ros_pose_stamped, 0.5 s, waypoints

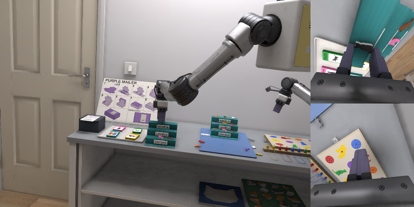R 307 -327 936, 23 15 -96, 53 -85 -1, 0. L 491 370 878, -2 1 -100, -91 42 2, 34. Base. Camera -807 1117 1250, 86 -47 -19, -46 -88 7
right_pose: {position: {x: 0.3072, y: -0.3271, z: 0.9363}, orientation: {x: -0.953, y: -0.270, z: -0.132, w: 0.041}}
right_gripper: {position: 0.0000}
left_pose: {position: {x: 0.4907, y: 0.3700, z: 0.8776}, orientation: {x: 0.541, y: -0.841, z: -0.008, w: 0.004}}
left_gripper: {position: 0.0335}
base: {forward: 0.0000, left: 0.0000, turn_left: 0.000}

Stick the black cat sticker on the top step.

right_pose: {position: {x: 0.3070, y: -0.3270, z: 0.9363}, orientation: {x: -0.953, y: -0.270, z: -0.132, w: 0.041}}
right_gripper: {position: 0.0009}
left_pose: {position: {x: 0.4912, y: 0.3706, z: 0.8647}, orientation: {x: 0.543, y: -0.840, z: -0.007, w: 0.004}}
left_gripper: {position: 0.0331}
base: {forward: 0.0001, left: 0.0001, turn_left: 0.000}
